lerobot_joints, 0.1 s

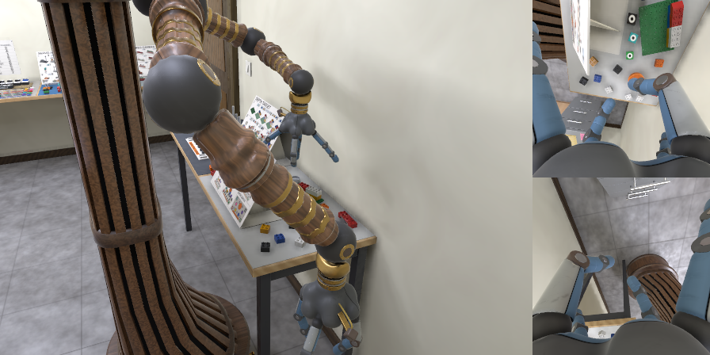R joints 106 82 -140 98 70 -42 -121, 256 -691 118, 0 0 -100, -59 81 0, 41, tips 0 -31 179, 146 0 157, 0 30 179, -145 0 159. L joints 22 68 -107 109 65 -83 -31, 491 -49 272, -3 2 -100, 55 83 0, 41, tips 0 30 179, 146 0 157, 0 -30 179, -146 0 158. Torso joints 613. Base. Camera -111 -1227 864, 34 82 -45, 92 -38 0
{"right_j1.pos": 105.9, "right_j2.pos": 82.4, "right_j3.pos": -140.5, "right_j4.pos": 97.7, "right_j5.pos": 69.6, "right_j6.pos": -42.4, "right_j7.pos": -121.5, "right_grip.pos": 21, "right_thumb_x.pos": 0.0, "right_thumb_y.pos": -30.6, "right_thumb_z.pos": 179.2, "right_index_x.pos": 146.1, "right_index_y.pos": 0.0, "right_index_z.pos": 157.4, "right_middle_x.pos": -0.1, "right_middle_y.pos": 30.2, "right_middle_z.pos": 179.0, "right_ring_x.pos": -144.5, "right_ring_y.pos": 0.3, "right_ring_z.pos": 159.0, "left_j1.pos": 21.5, "left_j2.pos": 68.3, "left_j3.pos": -107.3, "left_j4.pos": 108.9, "left_j5.pos": 65.4, "left_j6.pos": -83.0, "left_j7.pos": -31.3, "left_grip.pos": 21, "left_thumb_x.pos": 0.0, "left_thumb_y.pos": 30.3, "left_thumb_z.pos": 178.7, "left_index_x.pos": 145.6, "left_index_y.pos": 0.0, "left_index_z.pos": 157.4, "left_middle_x.pos": 0.3, "left_middle_y.pos": -30.1, "left_middle_z.pos": 179.1, "left_ring_x.pos": -145.7, "left_ring_y.pos": 0.3, "left_ring_z.pos": 157.5, "t1.pos": 613.2, "forward.pos": 0.0, "left.pos": 0.0, "turn_left.pos": 0.0}

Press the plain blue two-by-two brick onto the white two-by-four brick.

{"right_j1.pos": 105.9, "right_j2.pos": 82.4, "right_j3.pos": -140.5, "right_j4.pos": 97.7, "right_j5.pos": 69.5, "right_j6.pos": -42.4, "right_j7.pos": -121.4, "right_grip.pos": 21, "right_thumb_x.pos": 0.0, "right_thumb_y.pos": -31.4, "right_thumb_z.pos": 179.2, "right_index_x.pos": 146.3, "right_index_y.pos": 0.0, "right_index_z.pos": 157.1, "right_middle_x.pos": 0.4, "right_middle_y.pos": 30.5, "right_middle_z.pos": 178.9, "right_ring_x.pos": -146.1, "right_ring_y.pos": 0.3, "right_ring_z.pos": 157.6, "left_j1.pos": 18.7, "left_j2.pos": 63.7, "left_j3.pos": -109.2, "left_j4.pos": 105.8, "left_j5.pos": 61.0, "left_j6.pos": -81.6, "left_j7.pos": -23.3, "left_grip.pos": 21, "left_thumb_x.pos": 0.0, "left_thumb_y.pos": 30.4, "left_thumb_z.pos": 179.2, "left_index_x.pos": 145.5, "left_index_y.pos": 0.0, "left_index_z.pos": 157.9, "left_middle_x.pos": 0.3, "left_middle_y.pos": -29.7, "left_middle_z.pos": 178.3, "left_ring_x.pos": -145.1, "left_ring_y.pos": 0.3, "left_ring_z.pos": 158.3, "t1.pos": 614.0, "forward.pos": 0.0, "left.pos": 0.0, "turn_left.pos": 0.0}
